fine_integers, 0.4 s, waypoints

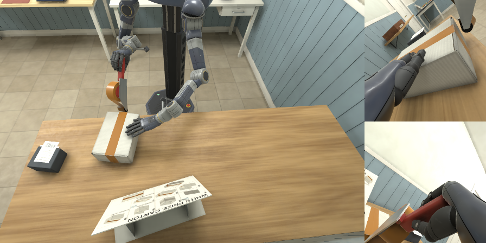R 462 -57 1068, 83 15 -54, 54 5 84, 16, tips 23 25 124, 22 57 125, 4 55 124, -13 53 122, -27 55 110. L 655 178 868, 20 -23 -95, -61 73 -31, 26, tips 55 -104 74, 27 -143 97, 4 -148 108, -18 -144 99, -40 -124 84. Base. Camera 1036 551 1745, -51 -19 -84, -41 91 3
46241,-5720,106839,15407,17491,9941,1566,2251,2534,12417,2164,5652,12510,408,5547,12392,-1272,5307,12155,-2742,5509,10959,65486,17806,86829,-10290,28146,-4440,2636,5527,-10406,7412,2685,-14313,9748,405,-14772,10800,-1775,-14374,9871,-4037,-12418,8387,0,0,0

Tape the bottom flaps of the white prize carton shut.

46853,-12049,106428,15091,16018,10612,66,2195,6247,10902,1910,3164,11204,412,5394,12309,-1271,5358,12155,-2749,5504,10960,63198,17905,91897,-10299,28402,-3940,2457,5538,-10407,7403,2686,-14251,9756,472,-14658,10865,-1776,-14428,9766,-4036,-12437,8389,-10,-4,0
